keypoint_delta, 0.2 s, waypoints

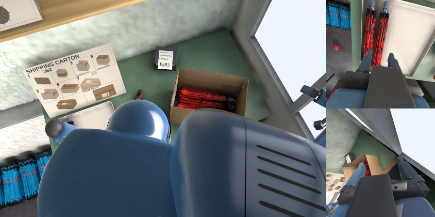R 565 969 437, -5 78 63, 88 33 -34, 94. L -429 1288 365, -4 99 11, 94 0 35, 47. Base. Camera 1416, 0 93 37, 100 0 0

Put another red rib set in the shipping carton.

R501500500499499500498501500 L498553509499499500499499500 B500500500
